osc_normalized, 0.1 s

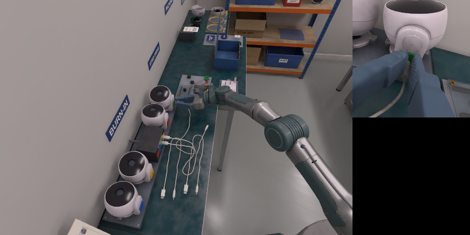R 818 -465 73, 93 16 -33, 17 -99 -1, 7. Base. Camera 463 276 866, 30 -59 -75, -92 -39 -6

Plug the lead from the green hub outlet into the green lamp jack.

[0.020, 0.004, -0.003, 0.001, -0.004, 0.003, 1.00, 0.000, 0.000, 0.000]
